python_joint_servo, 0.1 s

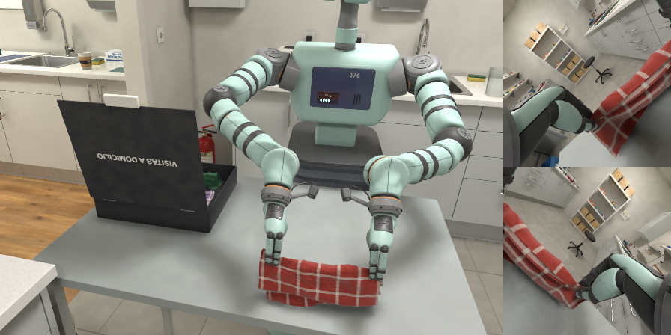R joints 80 37 -80 70 56 -60 88, 684 -122 90, 19 0 -98, 98 -2 19, 0, tips 12 29 106, 16 42 105, 4 42 105. L joints 68 23 -50 64 43 -72 73, 686 74 90, 19 0 -98, -98 1 -19, 0, tips 11 -31 106, 15 -44 106, 4 -44 106. Torso joints 272. Base. Camera 1312 -55 598, -89 -17 -43, -19 98 1
right.servo_j([1.400, 0.649, -1.396, 1.216, 0.969, -1.050, 1.539])
right.gripper.move(0.000)
right.move_thumb(0.012, 0.029, 0.106)
right.move_index(0.016, 0.042, 0.105)
right.move_middle(0.004, 0.042, 0.105)
left.servo_j([1.181, 0.403, -0.870, 1.114, 0.757, -1.256, 1.273])
left.gripper.move(0.000)
left.move_thumb(0.011, -0.031, 0.106)
left.move_index(0.015, -0.044, 0.106)
left.move_middle(0.004, -0.044, 0.106)
torso.move(0.272)
base.move(0.000, 0.000, 0.000)

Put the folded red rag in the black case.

right.servo_j([1.411, 0.719, -1.392, 1.350, 0.969, -1.118, 1.611])
right.move_thumb(0.015, 0.049, 0.099)
right.move_index(0.016, 0.032, 0.101)
right.move_middle(0.004, 0.039, 0.103)
left.servo_j([1.171, 0.444, -0.875, 1.243, 0.773, -1.347, 1.350])
left.move_thumb(0.014, -0.050, 0.099)
left.move_index(0.016, -0.032, 0.101)
left.move_middle(0.004, -0.038, 0.103)
torso.move(0.273)
